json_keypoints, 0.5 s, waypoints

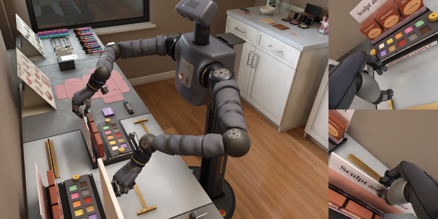R 606 -75 220, 5 -7 -100, 100 1 5, 0, tips 15 41 124, 24 54 125, 6 54 125, -10 43 56, -22 42 51. L 542 330 110, 0 0 -100, -99 -17 0, 43, tips 15 -18 125, 24 -76 125, 7 -75 125, -10 -40 66, -22 -39 60. Base. Camera 728 1103 1019, -34 -75 -56, -91 41 1
{"right": {"points": [600.5, -67.1, 339.7, 596.0, -75.3, 219.7, 616.0, -75.2, 220.6], "thumb": [15.1, 40.6, 124.1], "index": [23.6, 54.3, 124.9], "middle": [6.4, 54.2, 125.1], "ring": [-10.0, 43.3, 55.5], "little": [-21.9, 42.0, 50.7]}, "left": {"points": [541.8, 330.5, 230.5, 510.8, 324.7, 110.5, 572.6, 335.3, 110.4], "thumb": [14.8, -17.7, 124.7], "index": [23.9, -75.7, 125.2], "middle": [6.5, -75.3, 125.0], "ring": [-9.7, -40.0, 66.2], "little": [-21.6, -38.9, 59.6]}, "base": [0.0, 0.0, 0.000]}

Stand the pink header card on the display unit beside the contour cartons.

{"right": {"points": [598.8, -67.2, 337.1, 594.1, -75.4, 217.1, 614.0, -75.4, 218.0], "thumb": [17.1, 59.1, 116.2], "index": [22.0, 45.5, 121.7], "middle": [5.4, 45.4, 120.8], "ring": [-10.1, 43.6, 55.4], "little": [-21.2, 41.1, 51.4]}, "left": {"points": [541.9, 330.8, 230.9, 510.9, 325.0, 111.0, 572.7, 335.6, 110.9], "thumb": [14.9, -17.6, 123.9], "index": [23.8, -75.0, 125.2], "middle": [6.5, -75.2, 125.0], "ring": [-9.7, -40.3, 65.6], "little": [-21.5, -38.9, 59.6]}}
